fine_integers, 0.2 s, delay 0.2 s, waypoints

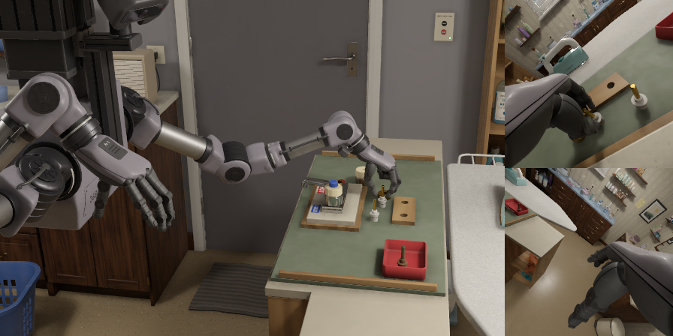R 305 -370 416, 0 0 -100, 100 0 0, 96, tips 15 -12 123, 26 105 124, 5 106 125, -16 106 122, -40 102 103. L 663 522 59, 6 0 -100, -100 2 -6, 23, tips 15 -27 124, 22 -65 125, 5 -66 125, -11 -40 66, -27 -38 59. Base. Camera 728 -1313 927, -21 89 -40, 98 21 -4
30469,-36992,41645,-22211,-22217,6,9600,1501,-1204,12307,2592,10541,12444,500,10632,12533,-1610,10617,12174,-3972,10201,10319,66257,52152,5859,-21697,22065,-706,2344,1538,-2674,12442,2205,-6482,12530,500,-6554,12490,-1134,-4041,6593,-2706,-3765,5923,0,0,0

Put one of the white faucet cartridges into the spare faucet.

30468,-36989,41648,-22209,-22220,5,9600,1499,-1201,12307,2592,10539,12445,500,10631,12533,-1610,10615,12175,-3972,10200,10320,66267,52179,4819,-21697,22043,-712,1865,1535,-2980,12438,2224,-6279,12535,500,-6335,12493,-1154,-4032,6546,-2727,-3780,5867,6,6,1
